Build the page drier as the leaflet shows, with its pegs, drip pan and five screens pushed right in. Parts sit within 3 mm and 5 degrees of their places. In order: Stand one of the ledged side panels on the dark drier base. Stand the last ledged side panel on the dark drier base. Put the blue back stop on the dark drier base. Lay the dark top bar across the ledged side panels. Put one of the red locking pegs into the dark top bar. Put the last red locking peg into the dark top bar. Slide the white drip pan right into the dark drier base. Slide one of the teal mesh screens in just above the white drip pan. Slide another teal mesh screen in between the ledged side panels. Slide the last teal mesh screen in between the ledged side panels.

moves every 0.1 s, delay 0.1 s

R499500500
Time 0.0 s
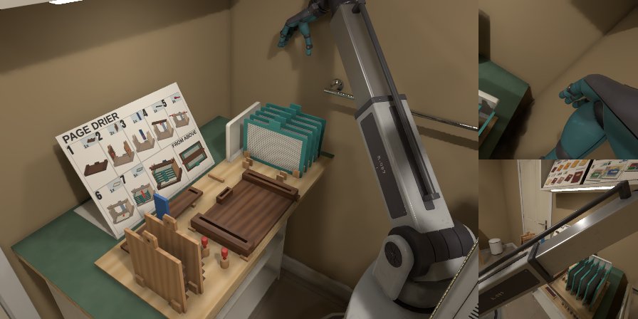C536 R547587541500600500425500567093t515490622i521603619m504605623r487605619l472601598e576552506

hold
Ri501500500r500493502l500498501
Ri502500500m501500500r500464501l501481507
Rm502500500r501442485l504457503
Rm502500500r503438464l509439482
Ri501500500r504460461l509451468
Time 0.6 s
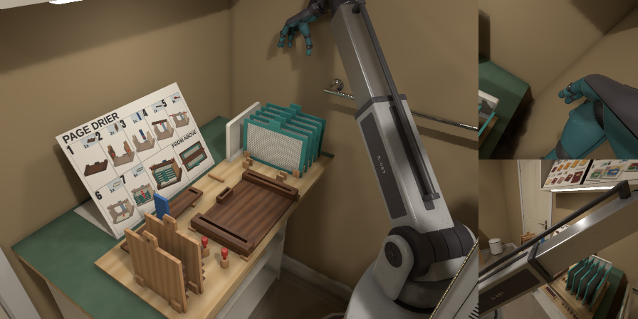C536 R547587541500600501425500567093t515490622i523603619m505605623r487572621l473583605e576552506

Rr503483471l507473470
Rr501497489l503492483
Rr500499495
Rr500499497 B499504500
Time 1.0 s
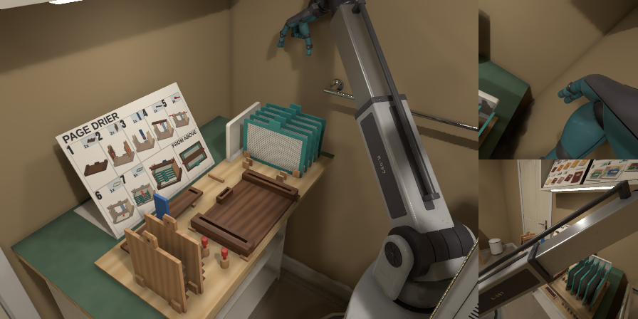C536 R547587541500600501425500567093t515490622i524603619m506605623r491532581l481533574e576552506

Rl501500498 B498515500
Rl501500499 B496529500
B495543500
R498499498 B493552500
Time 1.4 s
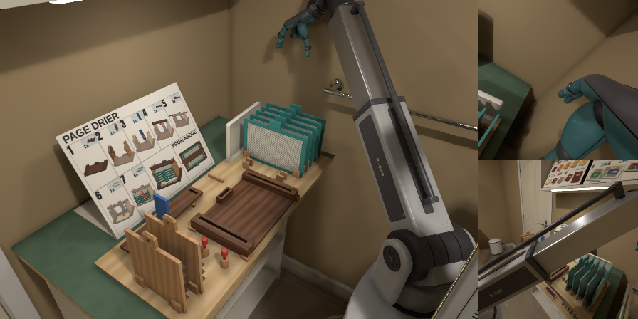C536 R543587535500600500425500567093t515490622i524603619m506605623r491532579l482532571e569552497

B492557500
B492558500
B493554499
B494546499
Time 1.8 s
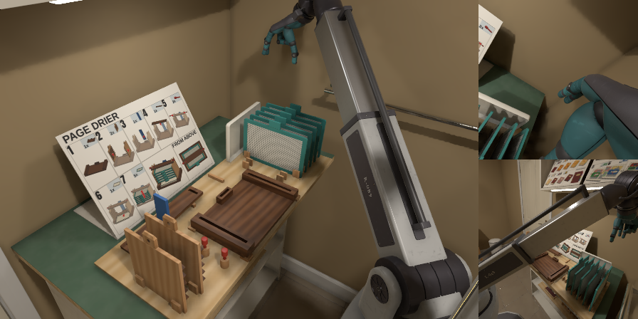C536 R530587515500600501425500567093t515490622i524603619m506605623r491532579l482532571e557552478

B495534500
B497520500
B496507500
B487499500
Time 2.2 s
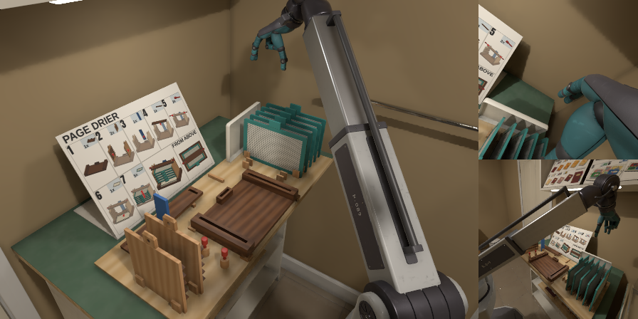C536 R523587505500600501426500567093t515490622i524603619m506605623r491532579l482532571e552552470

B473496500
B459494501
B448492501
B441491501
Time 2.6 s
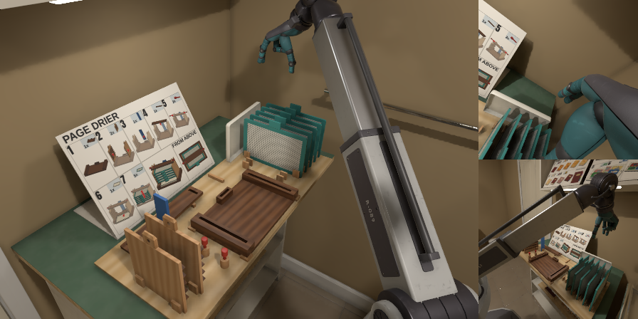C536 R533587498500600500425500567093t515490622i524603619m506605623r491532579l482532571e565552461

B439491500
B441492500
B446492501
B456494501
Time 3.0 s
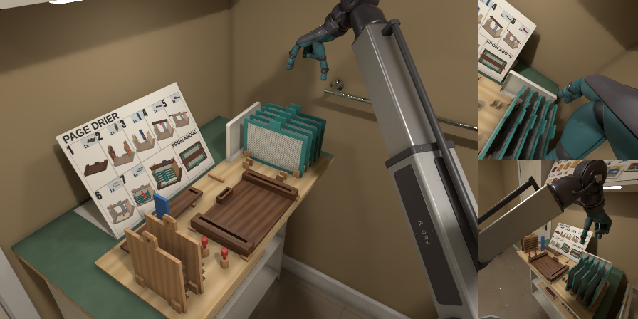C536 R554587484500600501425500567093t515490622i524603619m506605623r491532579l482532571e585552447

B468495500
B484498500
hold
hold
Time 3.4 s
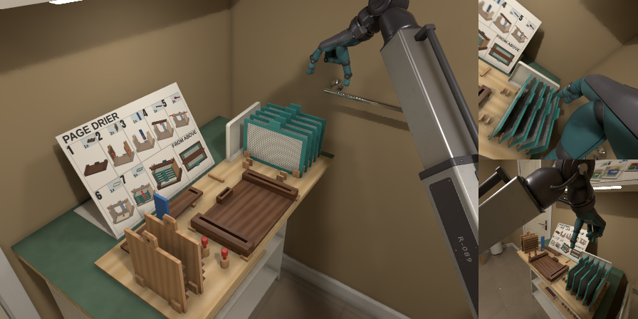C536 R563587478500600501425499566093t515490622i524603619m506605623r491531579l482532571e591552443

hold
hold
hold
hold
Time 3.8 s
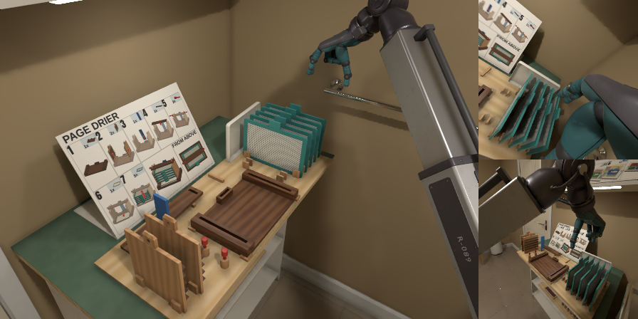C536 R563587478500600501425500566093t515490622i524603619m506605623r491532579l482532571e592552443

hold
R499498500
R499494500e500494500
R499489501e500488500
R500483501e500483500
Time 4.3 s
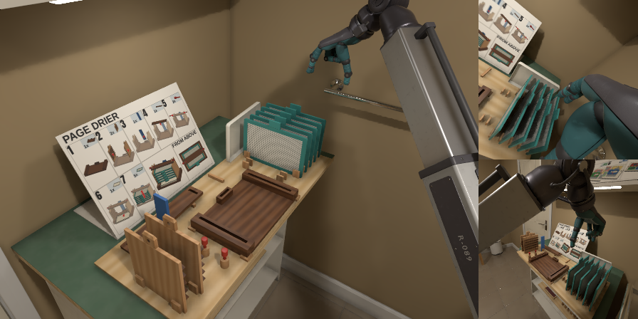C536 R563584478500600501425500566093t515490622i524603619m506605623r491532579l482532571e591549443

R500479501e500479500
R500475500e500476500
R499478500e500478500
R499479500e500479500
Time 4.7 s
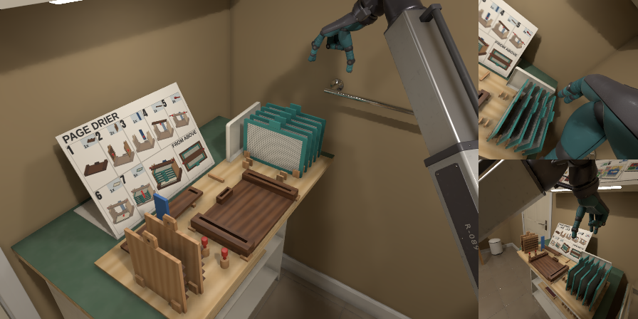C536 R563576478500600500425500566093t515490622i524603619m506605623r491532579l482532571e591542443

R499478501e499477500
R499477501e499477501
R499476501e500476501
R499477500e500477500
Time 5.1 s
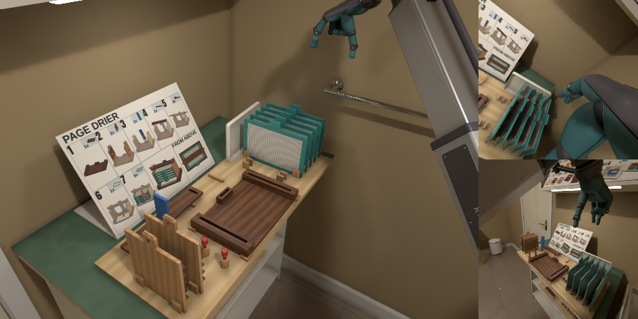C536 R563567478500600500425500566093t515490622i524603619m506605623r491532579l482532571e591533443

R500477500e500477500
R500477501e500477500
R499479501e501479501
R499480501e500479500
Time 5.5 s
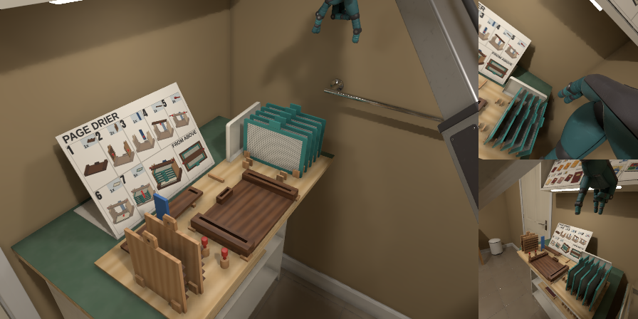C536 R563557478500600501425500566093t515490622i524603619m506605623r491532579l482532571e592523443

R499479500e500479500
R499477500e500477500
R499476500e500476500
R499476501e500476501
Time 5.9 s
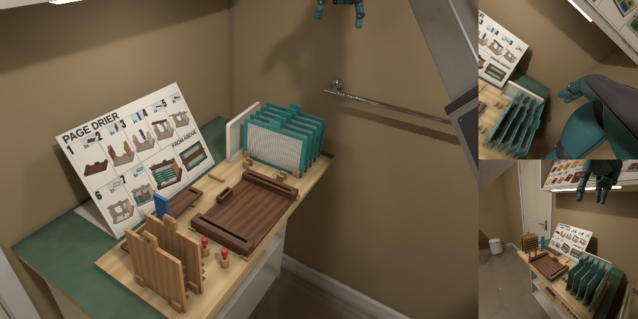C536 R563548478500600500425500566093t515490622i524603619m506605623r491532579l482532571e591514443

R499476501e500476501
R499478501e501478501
R500482500e500481499
R500487500e501487500
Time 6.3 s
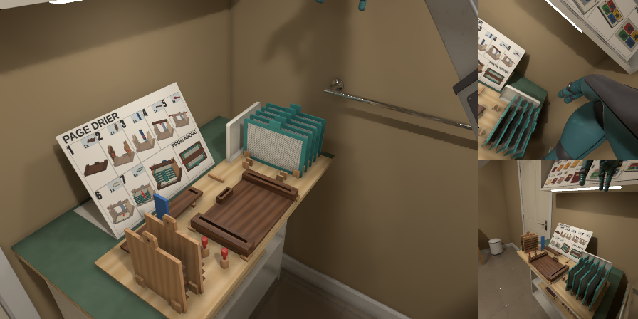C536 R563538478500600500425500566093t515490622i524603619m506605623r491532579l482532571e591504443

R499492501
hold
hold
hold
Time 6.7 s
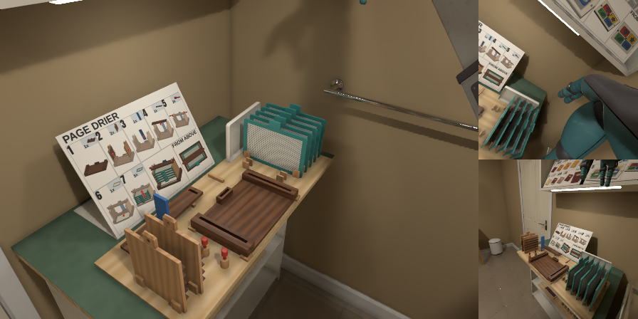C536 R563535478500600500425500566093t515490622i524603619m506605623r491532579l482532571e591501443

hold
R488508490500495499500t500502500i500499500m500499500
R475516479501489499500t500504501m500498501r500500499
R463524468502483499500t500517502i500493502m500491501r500499496l501500498
R457528462502480499500t500502500i500499501m500498500r500500499l501500500
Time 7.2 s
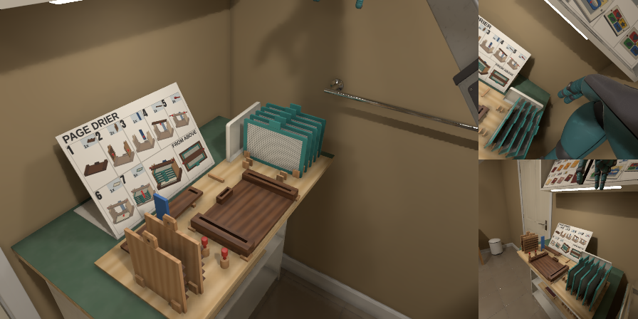C536 R556540472501600502419500558093t515493622i524602619m506604623r491532578l482532570e585506438

R454532459502478499500t500502499i500497501m500496499l500500501
R453532458502478499500t500499498i500496501m500496499
R454532457502477499500t500505499i500492502m500491499
R455532456502477499500t500509500m500489500
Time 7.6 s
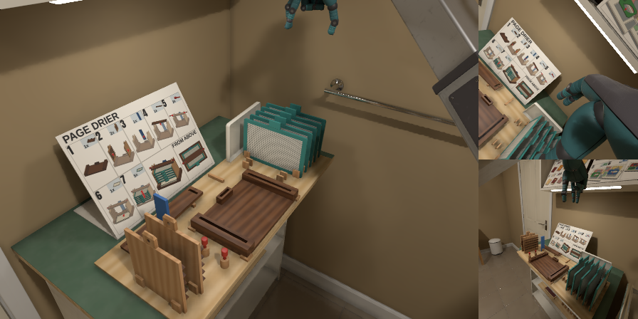C536 R538553455502600506405500531083t515498622i524597621m506597623r491532578l481532570e572518427

R456533456502477500500t500511500i500493501m500489500
R455532456502478501500t500510500i500492501m500489500
R456532456503479501500t500509500i500491501m500490500
R456532456503480502500t500507500i500491500m500495500
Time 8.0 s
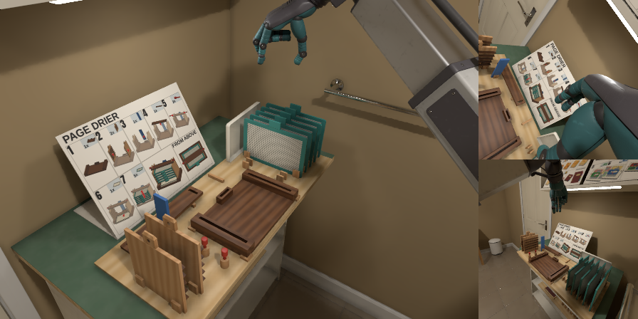C536 R520566437500599510400500499060t515510622i524587623m506584623r491532578l481532571e558530416

R456532456503482503500t500505500i500490500m500495500
R456531455503483504500t500505500i500489500m500494500
R457531454503483504500t500506500i500489500m500491500
R459531454503483504500t500507500i500495500m500495500
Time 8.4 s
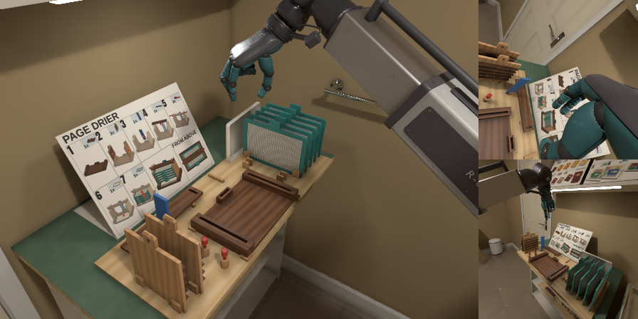C536 R501579418493599515404498473043t515517622i524575623m506576623r491532578l481532571e544543403

R459531453502482503500t500507500i500495500m500495500
R460530453502482503500t500507500m500496500
R460530452502481502500t500505498i499493499m500493499r500499498l501500499
R461530451502480502500t501517495i499489498m500488497r500499496l502500497
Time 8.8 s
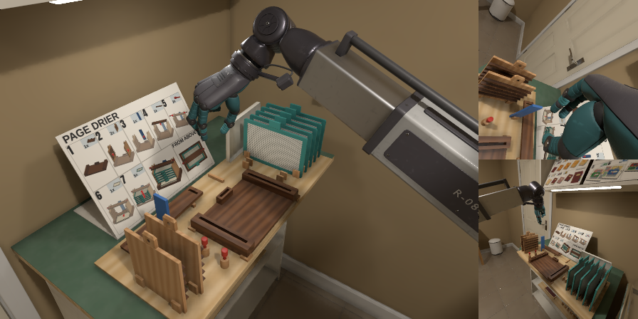C536 R486591401487598516412496453030t515524622i524569623m506570623r491532578l481532571e534551394

R462531451501478501500t500501500i500501500m501500500r500499500l501500500
R465531453501477499500t500505499i500499500m500499500r500500499l501500500
R473528463500478498500t499493503i501506501m500506502r500500502l500501502
R481523474500481497500
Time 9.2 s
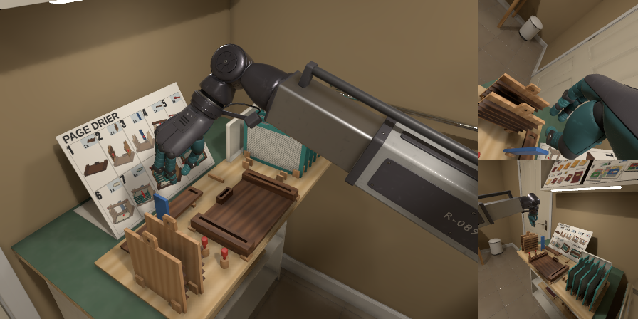C536 R471603380482597515430498428018t515532621i523565622m506565622r491531577l482532569e518561383

R491514487500489498500
Rt500498500
hold
hold
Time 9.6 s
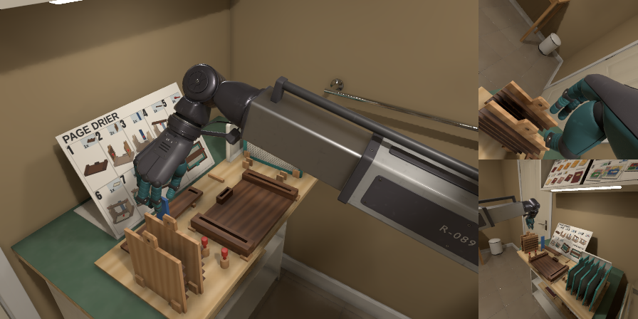C536 R466610373482598512444500417025t515528622i524568623m506568623r491531578l482532570e509566380

hold
hold
R500500502
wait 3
R504510501
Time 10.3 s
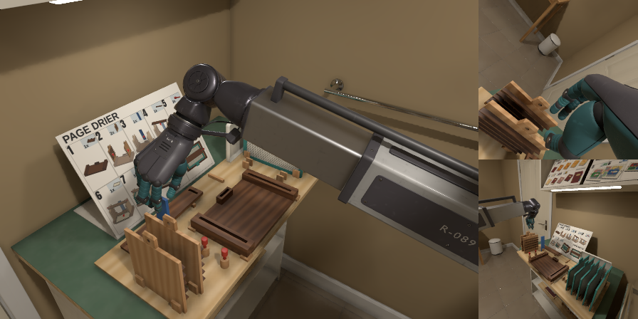C536 R466610373482598512444500417025t515527622i524568623m506568623r491531578l482533570e509566380

R506521499
R506527499500499500500
R504526499
R503527500
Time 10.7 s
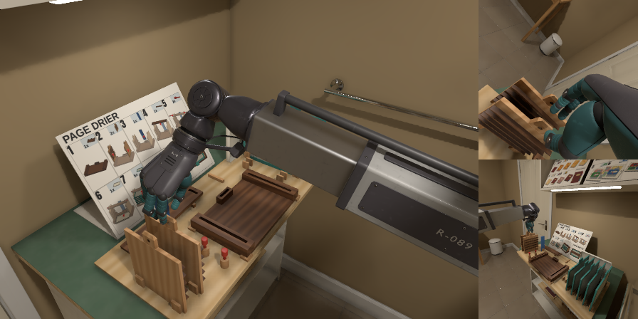C536 R468618372482598512444500417025t515527622i524568623m506568623r491531578l482533570e511572380

R502525501
R501516502
hold
R500500501
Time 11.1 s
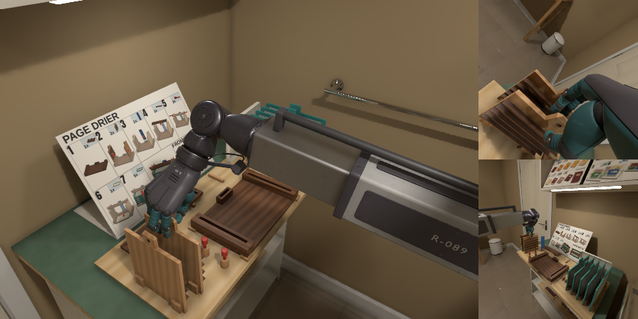C536 R468627372482598512444500417025t515527622i524568623m506568623r491531578l482533570e512581380

Rt500502500i500499500m500498500
Rt500505500i500496500m500495500
Rm500495500
Rt500504500i500496500m500495500
Rt500504500i500496500m500495500
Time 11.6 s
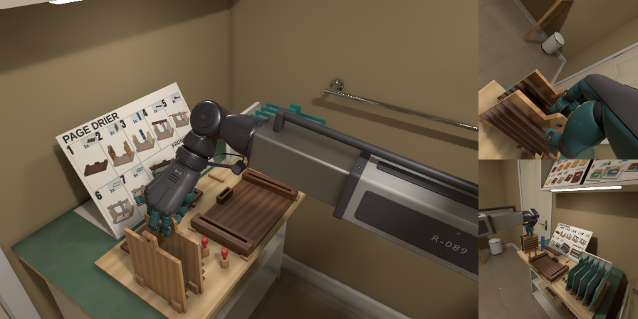C536 R468627372482598512444500417017t515532622i524564623m506563623r491531578l482533570e512580380

Rt500504500i500496499m500495500
Rt500504500i500496499m500495500
Rt500504500m500495499
Rt500503500m500494500
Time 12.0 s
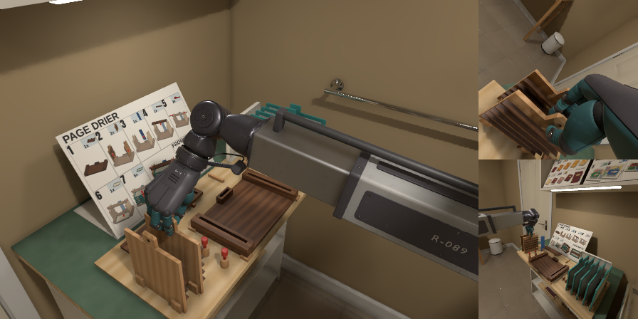C536 R468627372482598512444500417009t515535622i524560622m506558623r491531578l482533570e512580380

Rt500499500m500499500
Ri500501501
hold
hold
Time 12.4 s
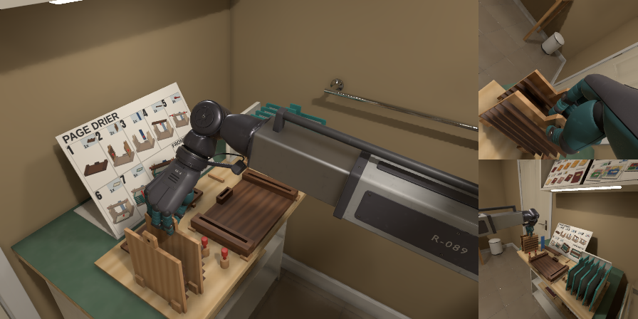C536 R468627372482598512444500417008t515535622i524559622m506557624r491531578l482533570e512580380

Ri500497500
Ri500495499
Ri500495499
Ri500495499
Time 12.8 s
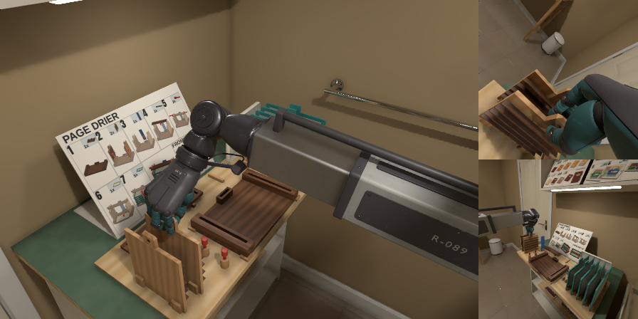C536 R468627372482598512444500417007t515535622i524556622m506557623r491531578l482533570e512580380

Rt500504499i499498500m500497499r500500499
Rt501512496i499496499m500494497r500500497l501499498
Rt502518493i498494498m499491496r500499496l501499496
Rt502519492i498492497r500499496l502499496
Ri498491497m499491496r500499496l502499496
